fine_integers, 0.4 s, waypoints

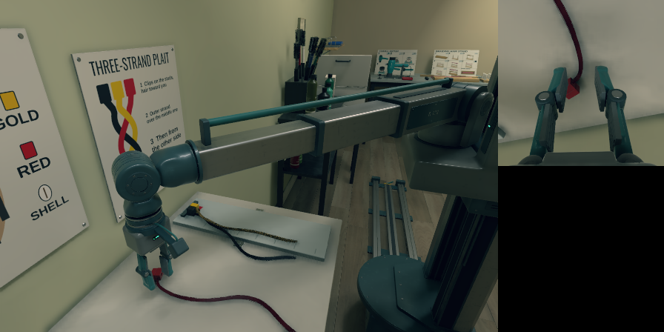R 651 738 826, 0 0 -100, 26 97 0, 31. Base. Camera 314 1060 1271, 34 -83 -43, -93 -37 -2
65107,73845,82616,-4105,-31144,77,3096,0,0,0

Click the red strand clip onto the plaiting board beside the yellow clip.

65085,73861,81728,-4126,-31156,31,3096,1,5,2
